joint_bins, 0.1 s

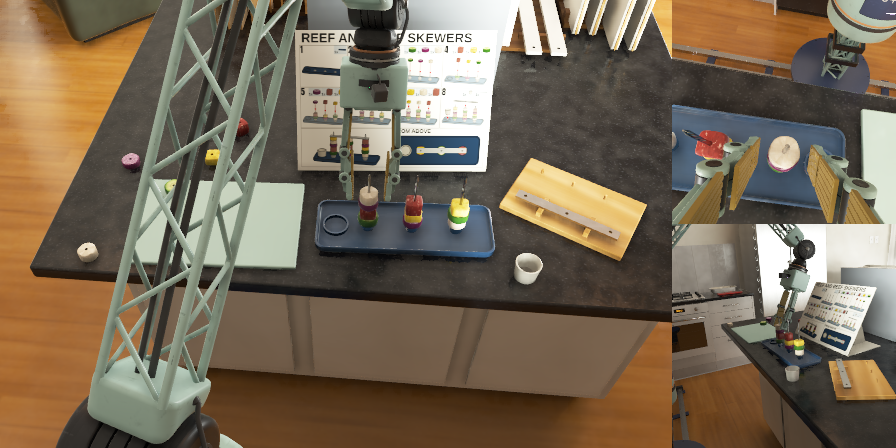R joints 17 40 101 -8 63 -14, 644 -234 120, -40 -1 -91, -4 100 0, 60. Torso joints 163. Camera -220 -251 1018, 65 6 -76, 9 -100 -1

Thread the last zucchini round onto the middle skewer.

128 125 127 128 132 127 86 128
